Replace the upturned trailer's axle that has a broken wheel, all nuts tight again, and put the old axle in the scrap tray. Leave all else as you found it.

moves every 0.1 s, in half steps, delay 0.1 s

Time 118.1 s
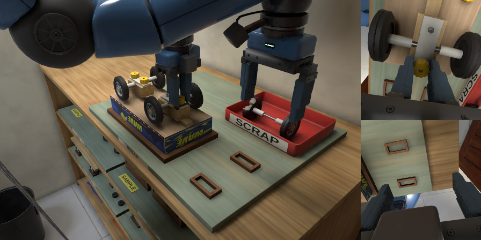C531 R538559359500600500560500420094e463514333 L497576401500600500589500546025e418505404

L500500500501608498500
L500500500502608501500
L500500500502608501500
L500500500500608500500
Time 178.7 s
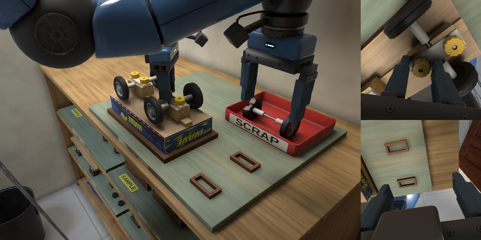C531 R538559359500600500560500420094e463514333 L489576412500600501479501402025e409512408

hold
hold
L498500499500500500494
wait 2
L498500499500546500500
L500500500500592500500
L500500500500606500500
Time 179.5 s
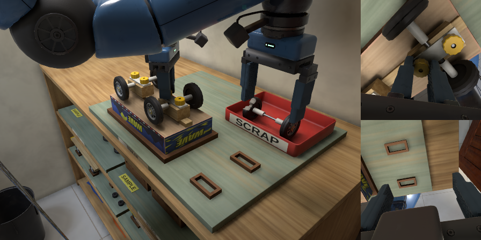C531 R538559359500600500560500420094e463514333 L489576412501600500456501410025e409512408

L500500500502608501500
L500500500502608501500
L500500500502608501500
L500500500500608500500
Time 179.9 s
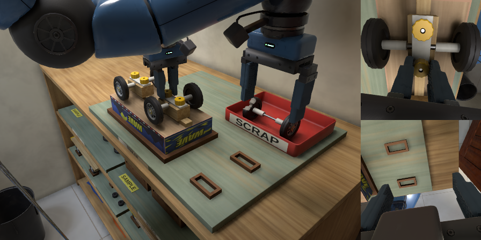C531 R538559359500600500560500420094e463514333 L489576412501600500404501471025e409512408

L500500500500608500500
L500500500502606501500
L500500500502608501500
L500500500502608501500
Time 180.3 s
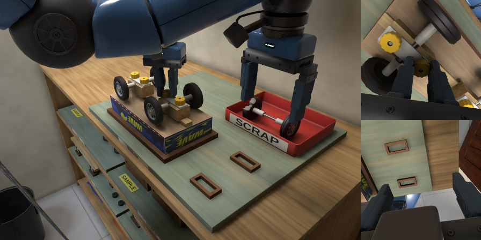C531 R538558359500600500560500420094e463514333 L489576412501600500414500550025e409512408

L500500500501608503500
L500500500501608503500
L500500500502608501500
L500500500500608500500
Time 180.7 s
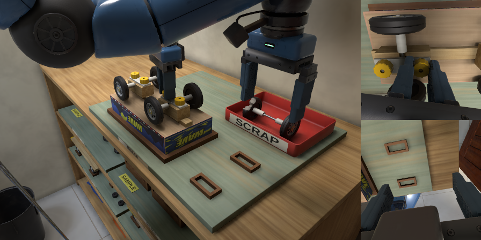C531 R538558359500600500560500420094e463514333 L489576412500600500478500598025e409511408

L500500500500608500500
L500500500502608501500
L500500500502608501500
L500500500502608501500
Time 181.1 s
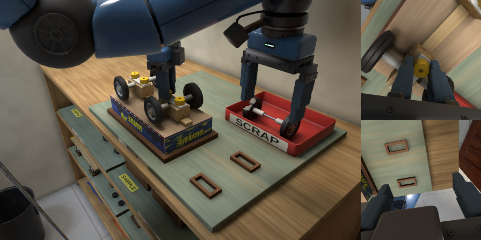C531 R538558359500600500560500420094e463514333 L489576412500600500557500582025e409511408

L500500500500608500500
L500500500500608500500
L500500500500608500500
L500500500500608500500
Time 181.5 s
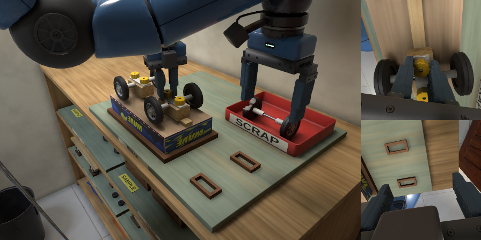C531 R538559359500600500560500420094e463514333 L489576412500600500599500514025e409511408

L500500500502608501500
L500500500502608501500
L498500499500608500500
L498500499500608500500
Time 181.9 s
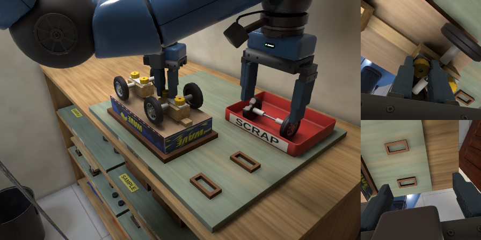C531 R538559359500600500560500420094e463514333 L489576412500600500578500437025e409511408

L498500499502600501510
L498500499502562501500
L498500499500522500500
hold
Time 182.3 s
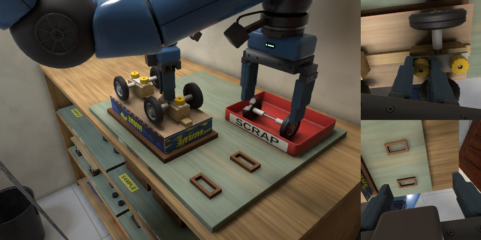C531 R538559359500600500560500420094e463514333 L489576412500600500530500405033e409512408

L500498500500492500500
L502498501500458500500
L502498501500420500500
L500500500500402500500
